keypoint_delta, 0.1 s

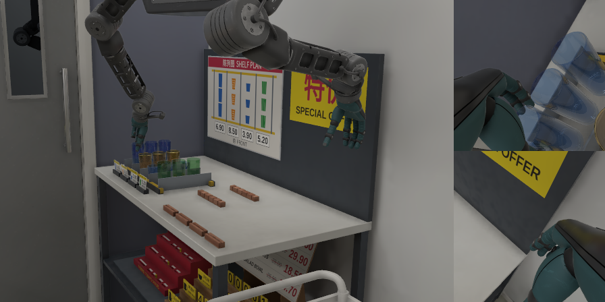R 297 249 1318, -24 97 3, 65 14 74, 96, tips 15 -12 123, 21 106 124, 4 106 125, -13 107 122. L -356 409 2027, -22 97 -2, 12 1 -99, 62, tips 15 -8 125, 24 -85 126, 6 -85 125, -10 -40 66. Base. Camera 519, 0 20 98, 100 -1 0

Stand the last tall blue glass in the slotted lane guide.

L500478500501500496499500504t500501500i500499500m500499500r500500500 B500500500
